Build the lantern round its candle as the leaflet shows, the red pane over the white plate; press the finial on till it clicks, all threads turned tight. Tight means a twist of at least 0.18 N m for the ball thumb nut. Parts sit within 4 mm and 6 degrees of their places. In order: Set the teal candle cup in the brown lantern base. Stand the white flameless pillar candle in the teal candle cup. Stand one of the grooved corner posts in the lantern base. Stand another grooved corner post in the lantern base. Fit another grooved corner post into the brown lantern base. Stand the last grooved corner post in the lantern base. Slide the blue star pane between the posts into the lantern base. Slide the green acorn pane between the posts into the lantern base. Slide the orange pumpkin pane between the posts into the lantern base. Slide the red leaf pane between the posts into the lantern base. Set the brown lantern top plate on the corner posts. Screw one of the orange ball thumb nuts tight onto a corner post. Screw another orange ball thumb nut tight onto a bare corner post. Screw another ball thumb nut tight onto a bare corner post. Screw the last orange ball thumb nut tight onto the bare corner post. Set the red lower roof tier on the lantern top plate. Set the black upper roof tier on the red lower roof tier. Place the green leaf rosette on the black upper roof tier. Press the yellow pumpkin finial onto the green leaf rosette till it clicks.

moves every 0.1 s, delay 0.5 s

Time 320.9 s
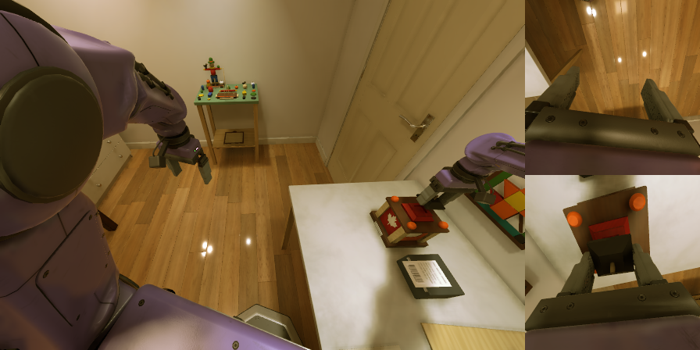C547 R642624336499600500400499504057e602541267 L447598341500600500405500530094e467507267

R500527500501495499500
R501525500
R500520500
R500514500
R499508500
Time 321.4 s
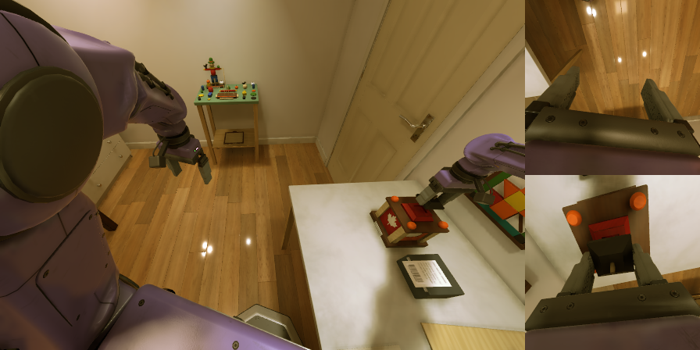C547 R642626336500600500400500502057e602541268 L447598341500600500405500530094e467507267

hold
R500501500
hold
hold
R500501500500500500517
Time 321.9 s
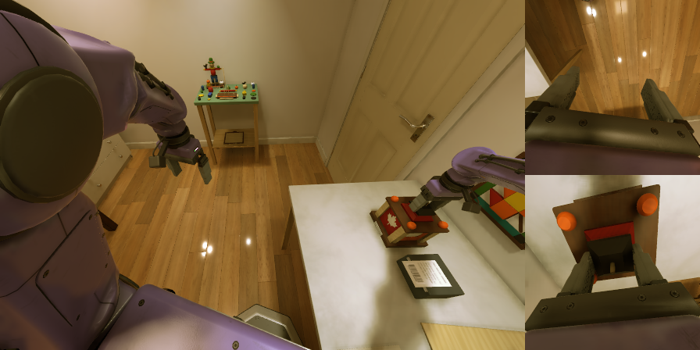C547 R642635336500600501400500498057e603545269 L447598341500600500405500530094e467507267

hold
hold
hold
R500499500
hold
hold
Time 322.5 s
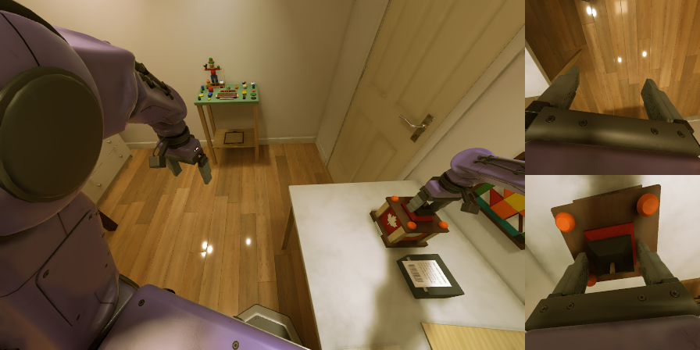C547 R642636336500600501400500498074e603546270 L447598341500600500405500530094e467507268

hold
R500484500
R501470496500502500500
R505466478500511500500
R510476455499522500500
R516492437499531500500
R519507428499535501500
R519519425499537501500
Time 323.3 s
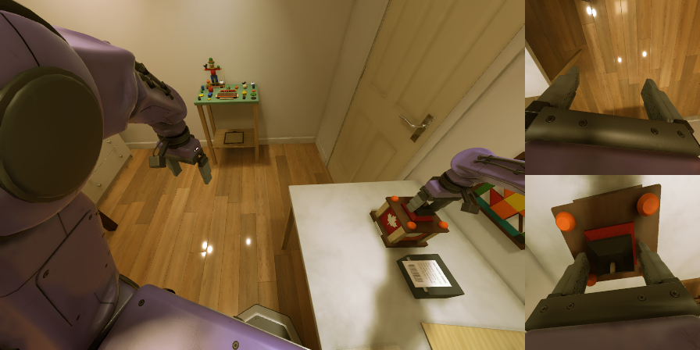C547 R642635336500600501400500498074e603545269 L447598341500600500405500530094e467507267

R518526426499537501500
R518529427499537500500
R518530428499536500500
R518530428499536500500
R518530428500536500500
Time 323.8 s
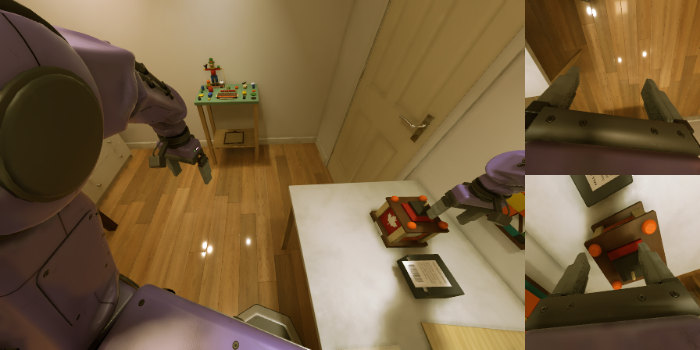C547 R647627319501600501404501529074e604531258 L447598341500600500405500530094e467507268

R518531427500535500500
R517531428500535500500
R517532429499535500500
R517534431499535500500
R517537433499534500500
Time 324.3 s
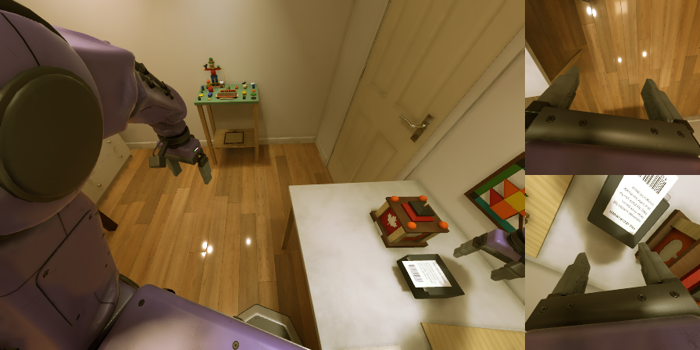C547 R654639287500600500433500575074e607527248 L447598341500600500405500530094e467507268

R516539436500532500500
R513535446500526499500
R510527458500520499500
R506516475499512499500
hold
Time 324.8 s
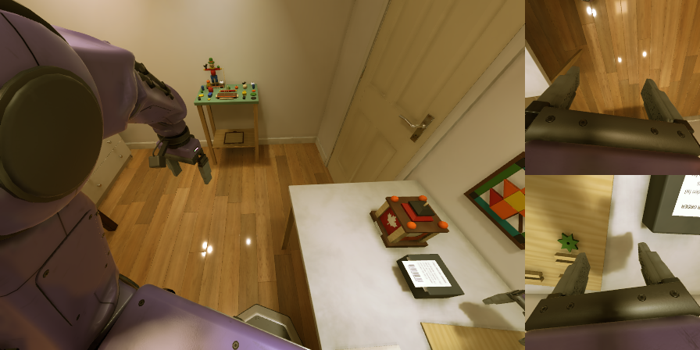C547 R662652257500600500480500598074e614531240 L447598341500600500405500530094e467507268

hold
hold
hold
hold
R500511500501502500488
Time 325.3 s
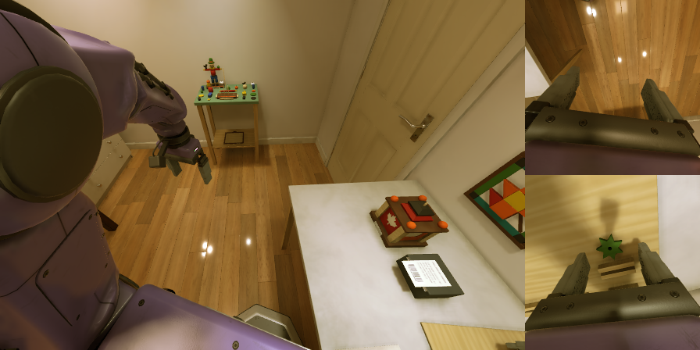C547 R667666236500600500517500599074e622540232 L447598341500600500405500530094e467507268

R500521500501504500500
R500525500501504500500
R500521500500503500500
R500512500
hold
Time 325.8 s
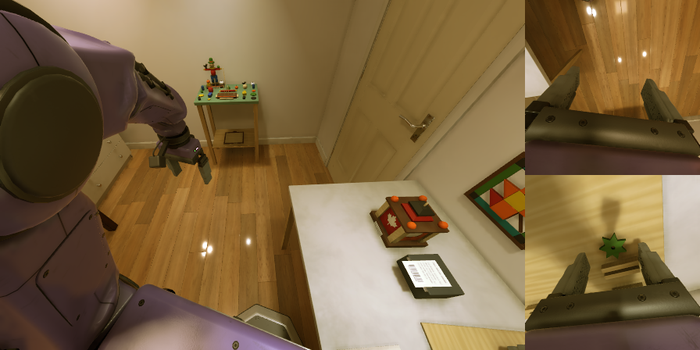C547 R667666235500600499518501598074e623540232 L447598341500600500405500530094e467507268

hold
hold
R500500500
hold
R500500500500500500475
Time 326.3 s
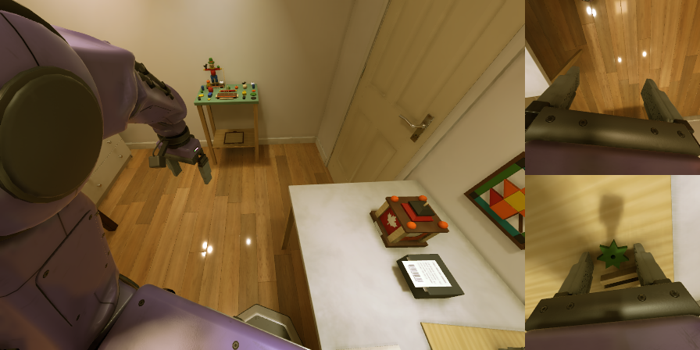C547 R667675235500600500523500597062e626547232 L447598341500600500405500530094e467507268

R500500500
hold
hold
R500493500
R500480500
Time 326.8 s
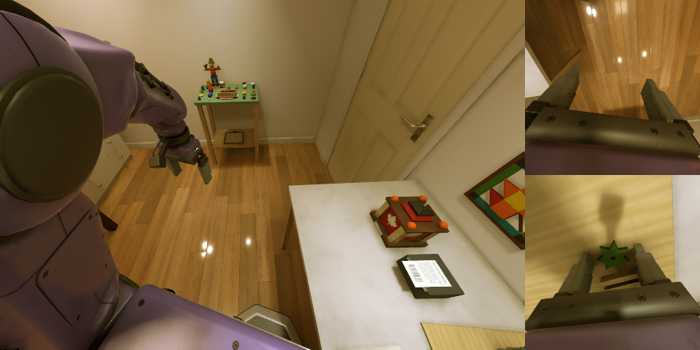C547 R668675235500600500523500597062e626547232 L447598341500600500405500530094e467507268

R497466511
R492457528500499500500e479467513
R487453546
R485454558
R483457564500499501500
R483462567500498501500
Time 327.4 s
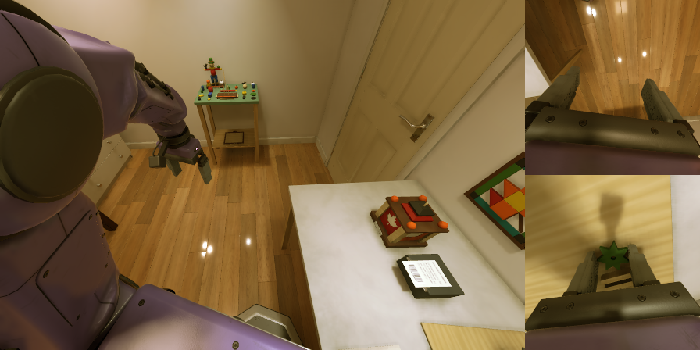C547 R667673235500600500523500597046e625545232 L447598341500600500405500530094e467507268

R482465569
R482466570
R481467571500499500500
R481467572500498500500
R481468572
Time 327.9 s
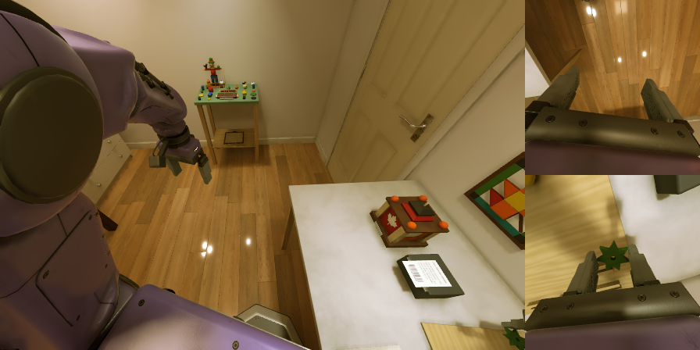C547 R663654253501600500522500598046e614531242 L447598341500600500405500530094e467507267

R481468571501496501500
R481468571
R482468570
R482470571500499500500
R481473572
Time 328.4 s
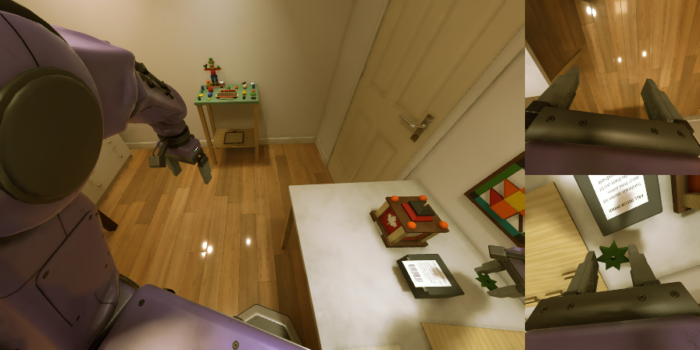C547 R655639283500600500520500598046e601526255 L447598341500600500405500530094e467507267

R482479568
R484485559
R489492542
R494496523
hold
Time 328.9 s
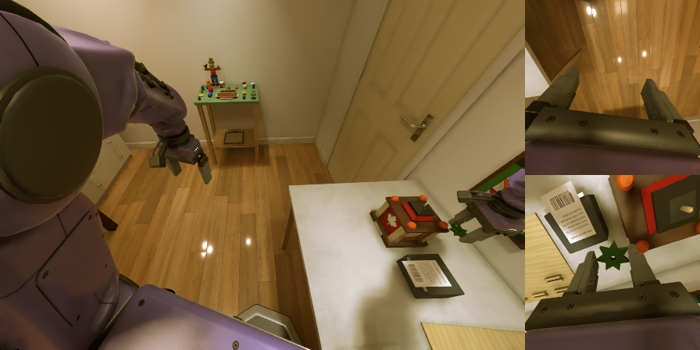C547 R648625313500600500516500599046e593529265 L447598341500600500405500530094e467507268

hold
hold
hold
R501509500500503500500
R501517500500505500500
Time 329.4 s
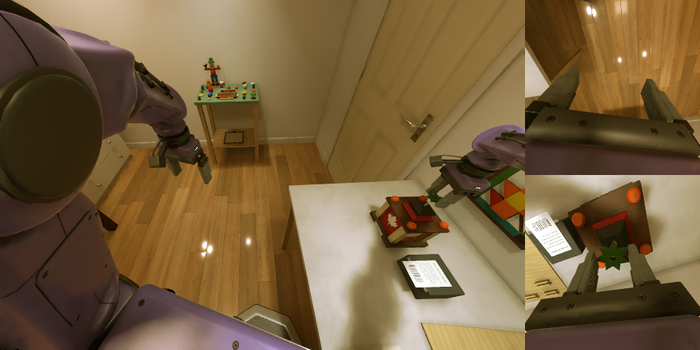C547 R641619336500600499516501599046e591538274 L447598341500600500405500530094e467507267

R501521500
R500518500
R500514500
R500513499
R500513499
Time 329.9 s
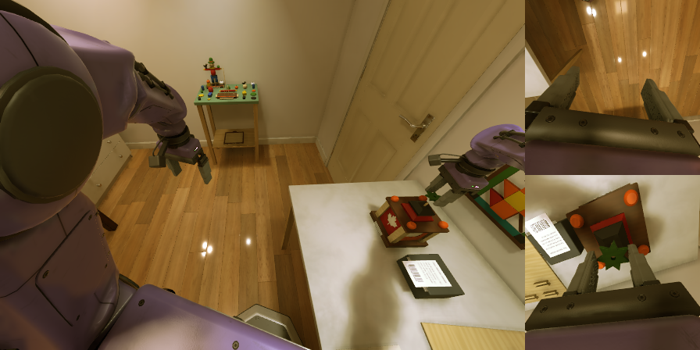C547 R641619336500600500516500599046e591539274 L447598341500600500405500530094e467507267

R500513500
R500508501
hold
hold
hold
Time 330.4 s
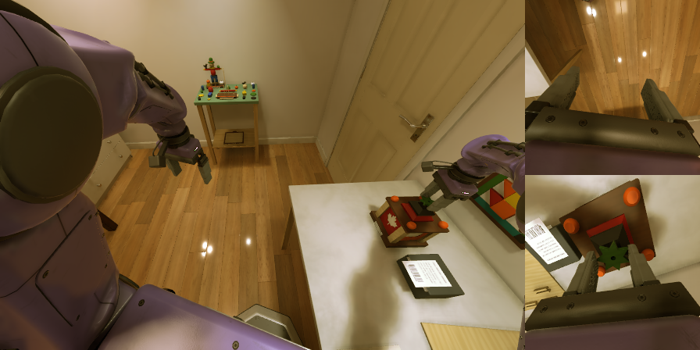C547 R642626336500600500520500598046e592542276 L447598341500600500405500530094e467507268

hold
R500500500500500500516
hold
hold
hold
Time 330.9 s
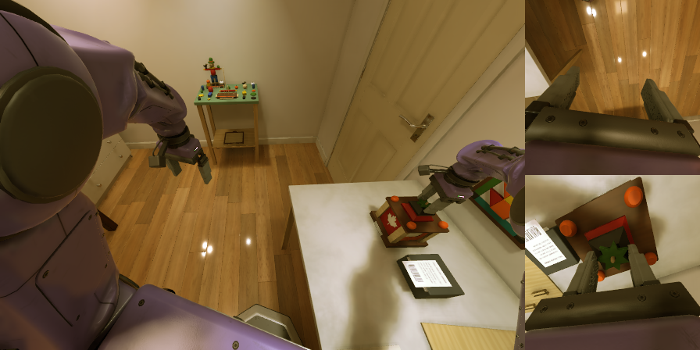C547 R642630336500600500520500598046e592543276 L447598341500600500405500530094e467507267

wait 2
R499485497
R498472490500499500500
R496471468500495500500
R492484444500490500500
R490503428500488500500
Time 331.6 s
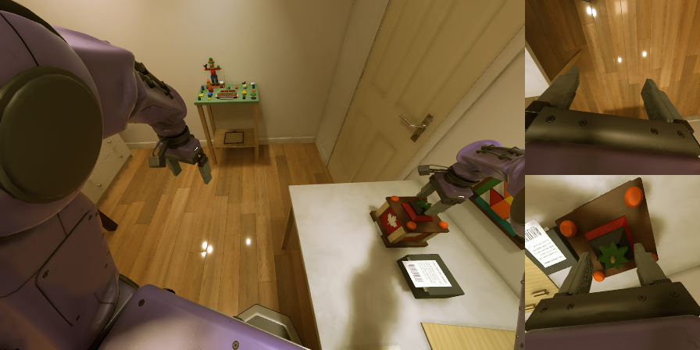C547 R642630336500600500520500598062e592543276 L447598341500600500405500530094e467507267

R489518423500487500500
R490528423499487500500
R490532424499486500500
R490532424499486500500
R489532424499486501500
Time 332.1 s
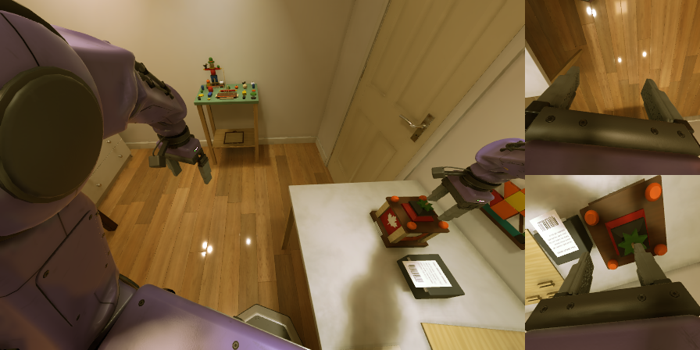C547 R640622324500600501513499599062e589532270 L447598341500600500405500530094e467507267

R489531424499487501500
R489531424499487500500
R489531425500487500500
R489532425500487500500
R489532425499487500500
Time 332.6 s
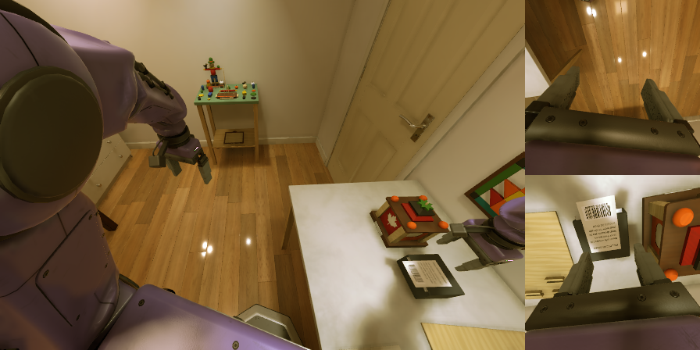C547 R636634292501600501493499600062e589519256 L447598341500600500405500530094e467507267

R489531426499487500500
R489529430499487500500
R490526436499487500500
R493520451499491500500
R496514466
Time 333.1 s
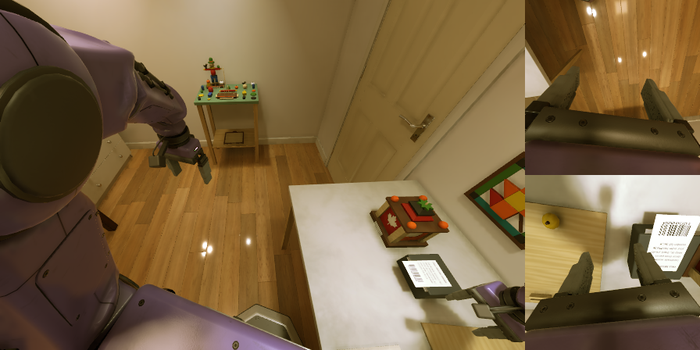C547 R631647260500600501474499597062e598517242 L447598341500600500405500530094e467507267

R498507482
hold
hold
R500500499
hold
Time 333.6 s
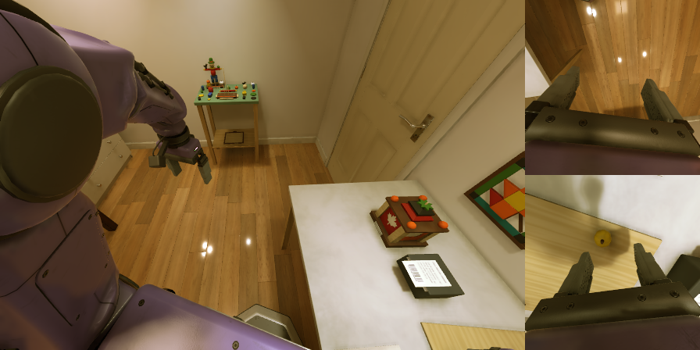C547 R627659233499600501457499590062e609522228 L447598341500600500405500530094e467507268

hold
hold
R501510500500497500484
R501521500500495499500
R501531500
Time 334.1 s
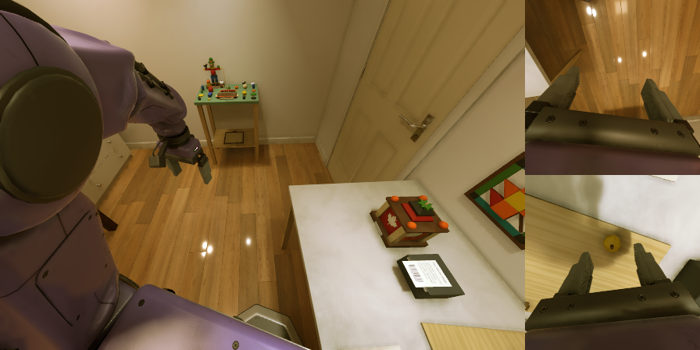C547 R627660230500600500457500590062e611523225 L447598341500600500405500530094e467507267

R500533500
R500528500501499500500
R500520500
R499511500
hold
hold
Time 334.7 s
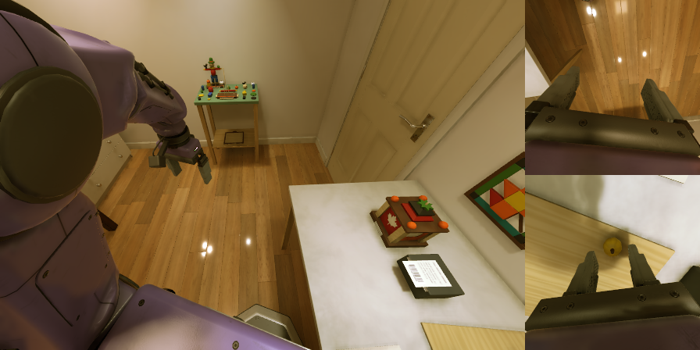C547 R627666230500600500454500589046e615528227 L447598341500600500405500530094e467507267

hold
R500500500500500500460
R500499500500500500460
R500499500500500500469
hold
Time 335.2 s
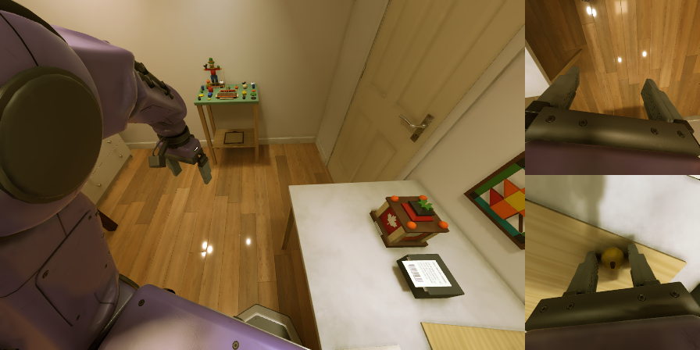C547 R627674230500600501453500588046e621535228 L447598341500600500405500530094e467507268

R500498500
R500486500
R501473504
R503464523500498500500
R505461544499497500500
R508462562499495500500
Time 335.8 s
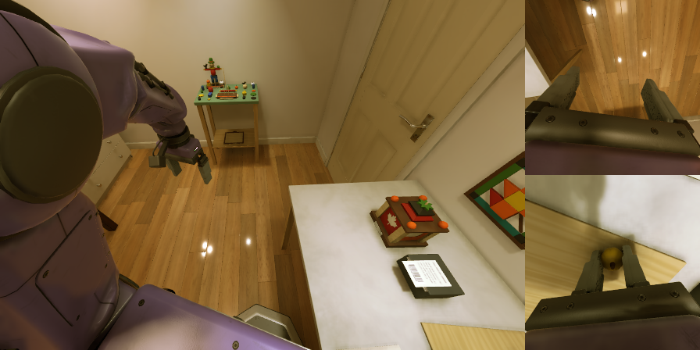C547 R627674230500600501453500588031e621535228 L447598341500600500405500530094e467507268

R509464570499495500500
R510465573500495501500
R509465573500495501500
R509465572501494501500
R509465572501494500500
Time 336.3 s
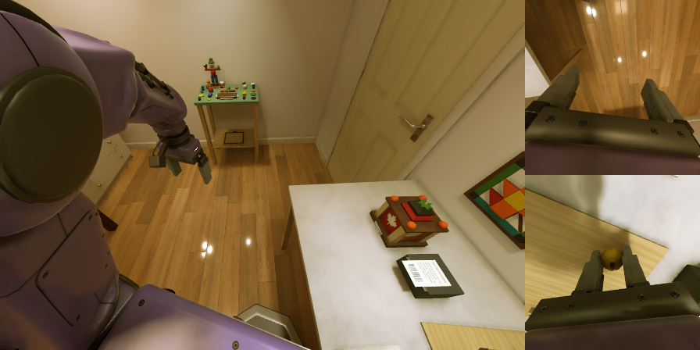C547 R628663237500600501451500587031e613526231 L447598341500600500405500530094e467507268

R510465573501495500500
R510465574500495500500
R510465574500495500500
R509465573501494500500
R509465573501494500500
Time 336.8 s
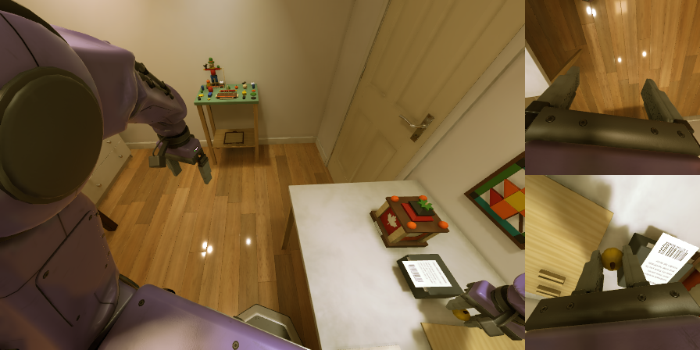C547 R632648266500600499445501584031e600519244 L447598341500600500405500530094e467507267

R510465572501494500500
R510468573501494500500
R510472572501494500500
R508479564501495500500
R507486551
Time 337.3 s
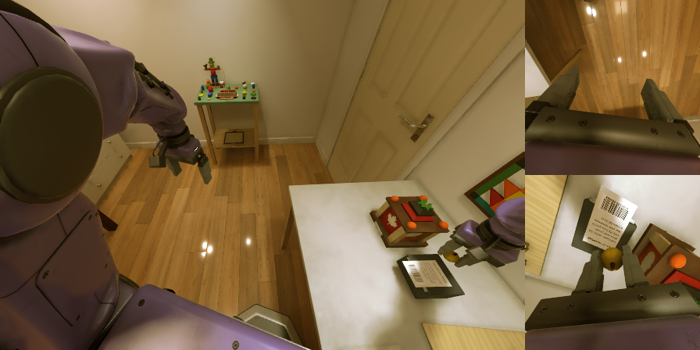C547 R637633298500600499439501579031e595520253 L447598341500600500405500530094e467507267

R504493531
R502497514
hold
hold
hold
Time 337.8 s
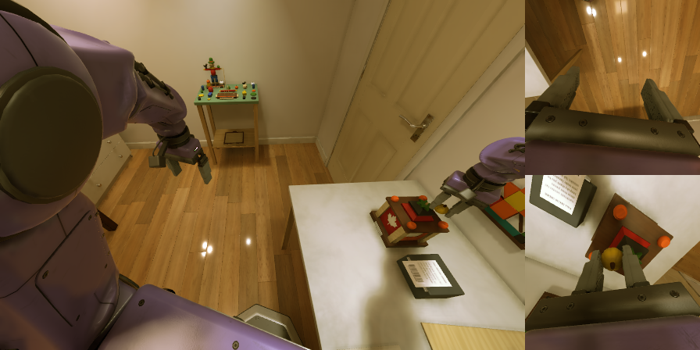C547 R641620328500600499432500573031e596532266 L447598341500600500405500530094e467507267

hold
R501511501500497500500
R501520501500495500500
R501523500
R501519500
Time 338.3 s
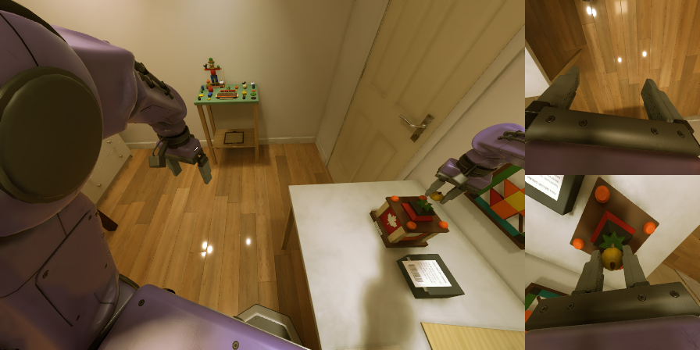C547 R641618336500600500431500572031e596538270 L447598341500600500405500530094e467507268

R500514500
R499512500
R499512500
R500512500
hold
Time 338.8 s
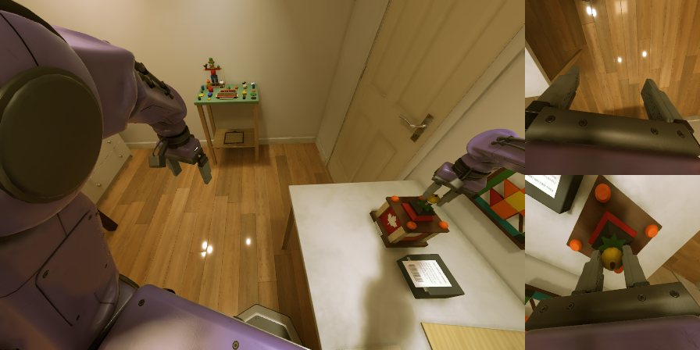C547 R642623336500600500428500570031e597540271 L447598341500600500405500530094e467507267

R500509500500500500500
hold
R500508500
hold
hold
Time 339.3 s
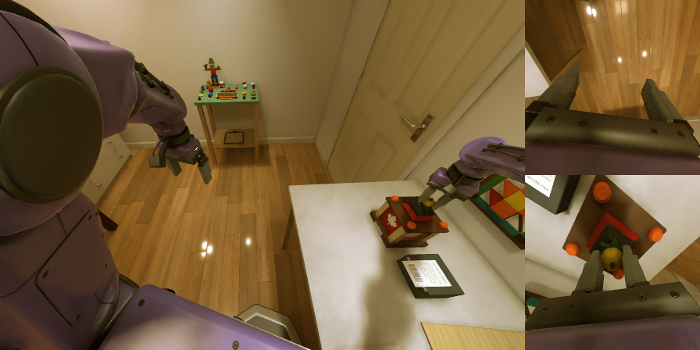C547 R642628337500600501428500569031e598542272 L447598341500600500405500530094e467507268

R500502500
R500497500
R500496500
hold
hold
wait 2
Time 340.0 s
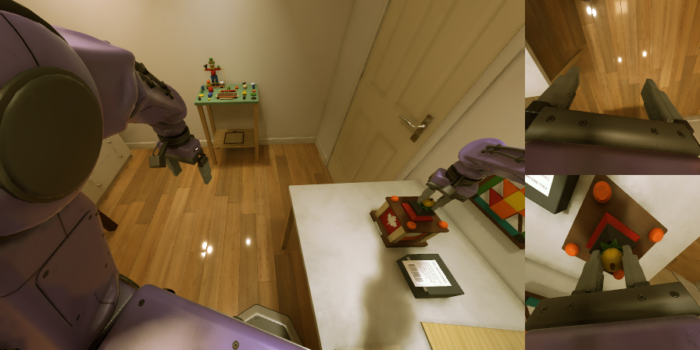C547 R642628337501600501428500569031e598542272 L447598341500600500405500530094e468507268

hold
R500502500
R500503500
R500503500
hold
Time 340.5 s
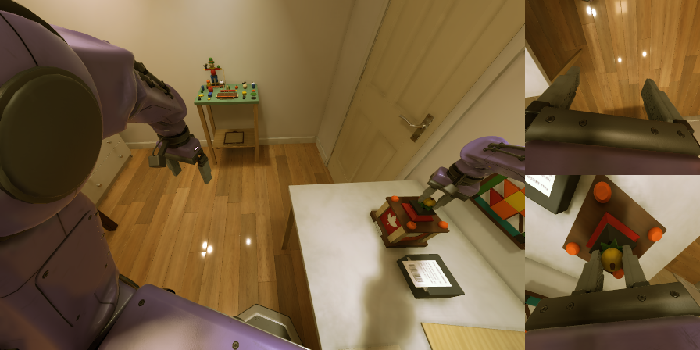C547 R642627336500600501428500569031e598541272 L447598341500600500405500530094e467507268

hold
hold
R500500500500500500515
hold
hold
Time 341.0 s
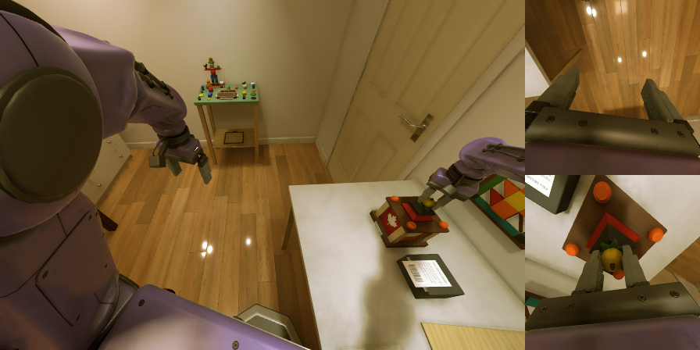C547 R642628336500600500428500569031e598542272 L447598341500600500405500530094e467507267

hold
R500493500
R500479500
R499463499
R497449496
R489451484
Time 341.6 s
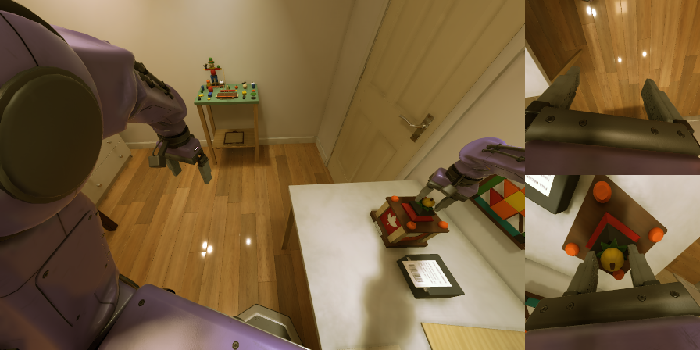C547 R642628336500600500428500569046e598542272 L447598341500600500405500530094e467507267

R476466465
R465484449
R459495441
R462499444
R468500455
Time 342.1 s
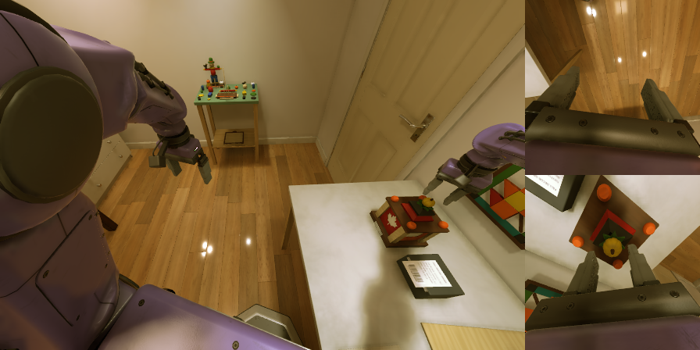C547 R641615336501600501428500569046e596537269 L447598341500600500405500530094e467507267

R479501469
R489501484
hold
hold
hold
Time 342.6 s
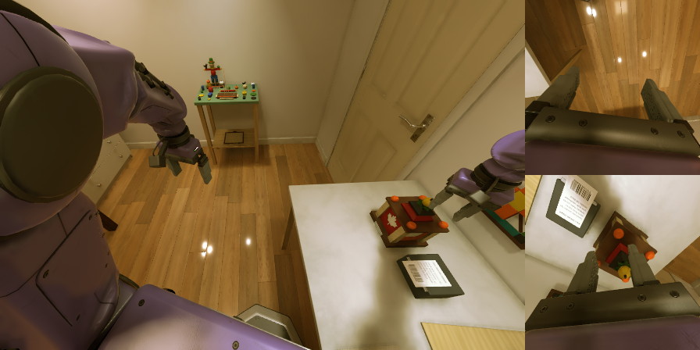C547 R627609316501600501428500569046e587517254 L447598341500600500405500530094e467507268

hold
hold
hold
hold
hold
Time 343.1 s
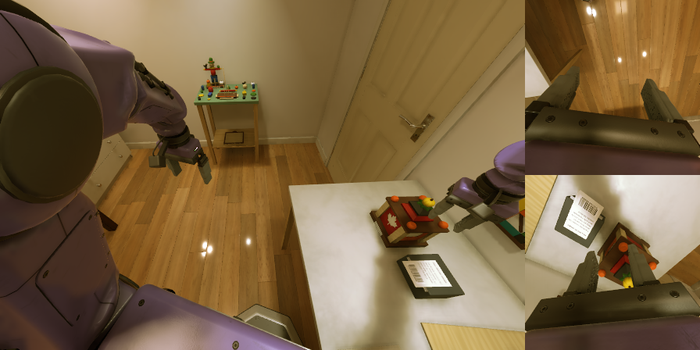C547 R623609310501600501428500569046e583512248 L447598341500600500405500530094e467507267

hold
hold
hold
hold
hold
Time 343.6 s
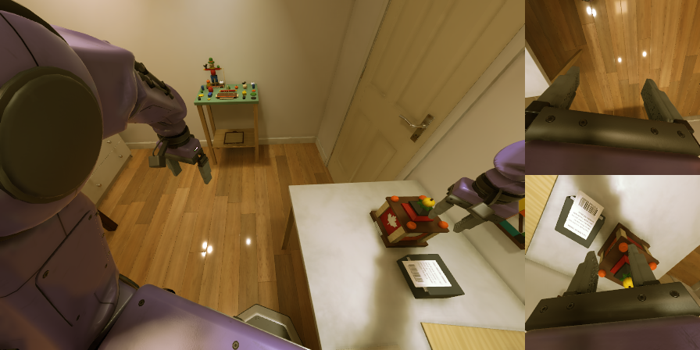C547 R623609310500600500428500569046e584512248 L447598341500600500405500530094e467507267

hold
hold
hold
hold
hold
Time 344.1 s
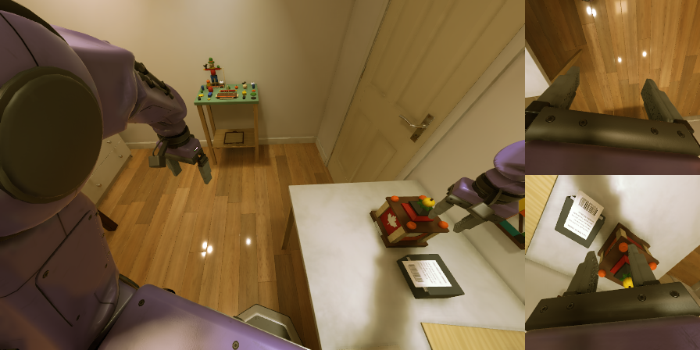C547 R623609310500600500428500569046e584512248 L447598341500600500405500530094e467507267

done
